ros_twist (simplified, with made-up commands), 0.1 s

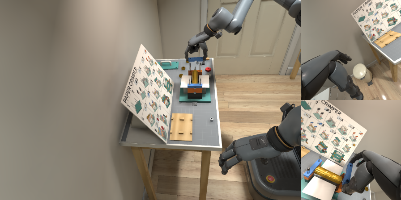R 589 -160 981, 2 7 -100, 99 -17 1, 45, tips 16 5 123, 27 87 125, 6 45 64, -14 43 56. L 478 426 998, 0 0 -100, -100 -1 0, 96, tips 17 13 122, 29 -106 123, 6 -107 125, -18 -107 121. Base. Camera 641 777 1609, 17 -70 -69, -99 -10 -14

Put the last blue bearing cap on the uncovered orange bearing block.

right_twist: {linear: {x: 0.007, y: -0.046, z: -0.075}, angular: {x: 0.00, y: 0.00, z: 0.00}}
right_gripper: {position: 0.030}
right_thumb: {thumb_x: 0.000, thumb_y: 0.000, thumb_z: 0.000}
right_index: {index_x: 0.000, index_y: 0.000, index_z: 0.000}
right_middle: {middle_x: 0.000, middle_y: 0.000, middle_z: 0.000}
right_ring: {ring_x: 0.000, ring_y: 0.000, ring_z: 0.000}
left_twist: {linear: {x: 0.000, y: 0.000, z: 0.000}, angular: {x: 0.00, y: 0.00, z: 0.00}}
left_gripper: {position: 0.096}
left_thumb: {thumb_x: 0.000, thumb_y: 0.000, thumb_z: 0.000}
left_index: {index_x: 0.000, index_y: 0.000, index_z: 0.000}
left_middle: {middle_x: 0.000, middle_y: 0.000, middle_z: 0.000}
left_ring: {ring_x: 0.000, ring_y: 0.000, ring_z: 0.000}
cmd_vel: {linear: {x: 0.000, y: 0.000}, angular: {z: 0.00}}
